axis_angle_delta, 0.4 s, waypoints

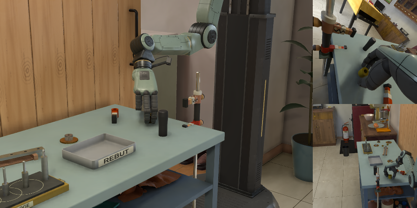R 617 68 22, 0 0 -100, 71 71 0, 43, tips 20 25 148, 31 86 150, 8 87 150, -14 51 73. Camera 1701 1033 482, -73 -63 -28, -65 76 1

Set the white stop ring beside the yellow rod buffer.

position: 0.0 0.0 0.5; rotation: -0.28 0.94 0.18 0.2; gripper: 4.4; thumb: 0.0 0.0 0.0; index: 0.0 0.1 0.0; middle: 0.0 0.1 0.0; ring: 0.0 -0.2 0.7
